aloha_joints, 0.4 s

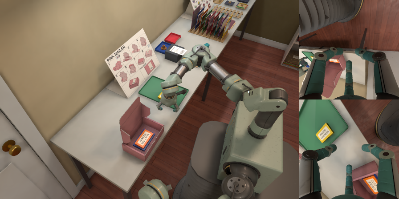R joints 97 42 -98 121 -137 125 113, 430 -239 111, 6 -28 -96, -20 94 -29, 73, tips 0 -44 146, 38 22 146, -39 23 147. L joints 67 77 -48 138 -104 104 129, 318 265 175, 6 -37 -93, -16 91 -38, 35, tips 0 26 147, 23 -13 147, -22 -13 146. Torso joints 264. Base. Camera 228 570 1105, 24 -62 -75, -93 -36 0
[1.177, 1.346, -0.837, 2.405, -1.810, 1.813, 2.249, 0.25, 0.000, 0.026, 0.147, 0.023, -0.013, 0.147, -0.022, -0.013, 0.146, 1.696, 0.734, -1.702, 2.118, -2.398, 2.180, 1.972, 0.51, 0.000, -0.044, 0.146, 0.038, 0.022, 0.146, -0.039, 0.023, 0.147, 0.264, 0.000, 0.000, 0.000]

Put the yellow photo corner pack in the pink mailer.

[1.177, 1.345, -0.837, 2.405, -1.810, 1.813, 2.249, 0.25, 0.000, 0.026, 0.147, 0.023, -0.013, 0.147, -0.023, -0.013, 0.147, 1.721, 0.861, -1.774, 2.109, -2.421, 2.000, 1.603, 0.52, 0.000, -0.044, 0.146, 0.039, 0.022, 0.146, -0.039, 0.023, 0.147, 0.264, 0.000, 0.000, 0.000]
